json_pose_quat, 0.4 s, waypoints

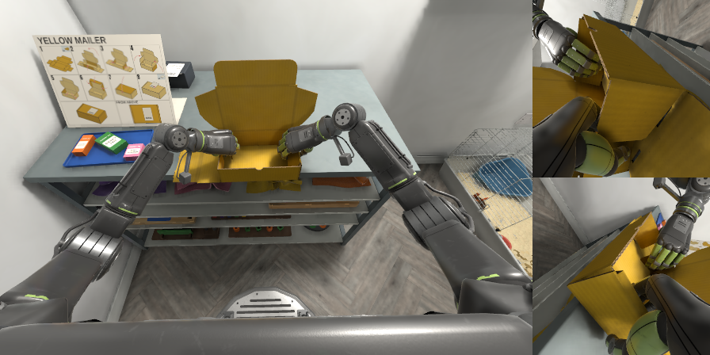R 558 -102 27, 37 5 -93, -12 99 1, 32, tips 15 25 124, 21 73 125, 4 72 125, -12 68 121, -28 70 109. L 582 119 21, 60 0 -80, -1 100 -1, 0, tips 12 -42 123, 16 -55 126, 4 -52 125, -12 -49 121, -27 -49 109. Base. Head -1 54. Camera 92 -1 535, 59 -1 -81, -2 -100 0
{"right": {"position": [0.558, -0.102, 0.027], "rotation": [0.192, -0.058, 0.980, 0.016], "gripper": 0.032, "thumb": [0.015, 0.025, 0.124], "index": [0.021, 0.073, 0.125], "middle": [0.004, 0.072, 0.125], "ring": [-0.012, 0.068, 0.121], "little": [-0.028, 0.070, 0.109]}, "left": {"position": [0.582, 0.119, 0.021], "rotation": [0.317, -0.006, 0.948, -0.003], "gripper": 0.000, "thumb": [0.012, -0.042, 0.123], "index": [0.016, -0.055, 0.126], "middle": [0.004, -0.052, 0.125], "ring": [-0.012, -0.049, 0.121], "little": [-0.027, -0.049, 0.109]}, "base": [0.000, 0.000, 0.000], "head": [-0.019, 0.937]}

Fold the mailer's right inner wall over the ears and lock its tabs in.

{"right": {"position": [0.565, -0.105, 0.021], "rotation": [0.187, -0.070, 0.980, 0.011], "gripper": 0.042, "thumb": [0.015, 0.018, 0.125], "index": [0.021, 0.075, 0.125], "middle": [0.004, 0.075, 0.125], "ring": [-0.012, 0.076, 0.121], "little": [-0.027, 0.078, 0.109]}, "left": {"position": [0.580, 0.119, 0.004], "rotation": [0.303, -0.001, 0.953, 0.001], "thumb": [0.018, -0.069, 0.110], "index": [0.020, -0.035, 0.118], "middle": [0.005, -0.043, 0.121], "ring": [-0.012, -0.047, 0.120], "little": [-0.027, -0.048, 0.109]}}
